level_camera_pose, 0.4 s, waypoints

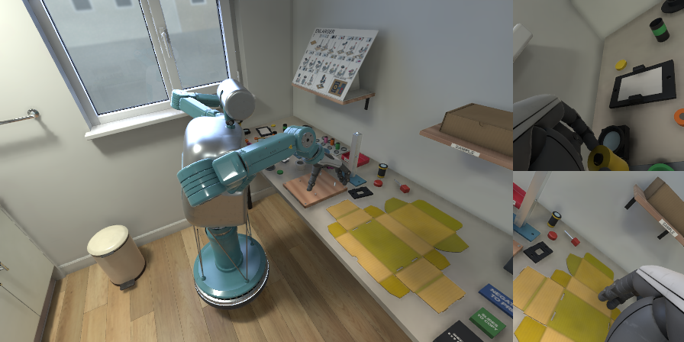R 186 499 621, 0 100 0, 97 0 25, 96, tips 15 -12 123, 21 106 124, 4 106 125. L -182 674 1563, -1 100 0, -53 -1 -85, 13, tips 17 -27 107, 17 -65 108, 6 -45 63. Base. Camera 1541, -5 57 82, 100 9 0
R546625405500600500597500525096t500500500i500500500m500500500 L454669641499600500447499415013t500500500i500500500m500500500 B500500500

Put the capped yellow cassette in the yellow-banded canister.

L451667647502600503442504419000t500494498i501508496m500501500
